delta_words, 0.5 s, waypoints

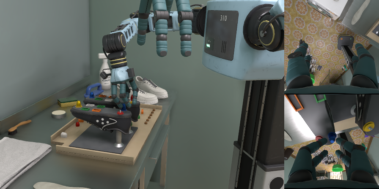R -43 328 995, 23 97 -12, 49 0 87, 20, tips 18 -18 131, 19 18 131, -19 18 131, -19 -18 131. L 33 52 485, 0 100 0, -23 0 97, 112, tips 19 66 131, 19 -66 131, -19 -66 131, -19 66 131. Base. Camera 1413, 1 28 96, 100 -3 0

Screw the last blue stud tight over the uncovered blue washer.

R away 1 tipaway 0 close 20t500506499i500491498m500493499r500507499 L right 0 B500500500
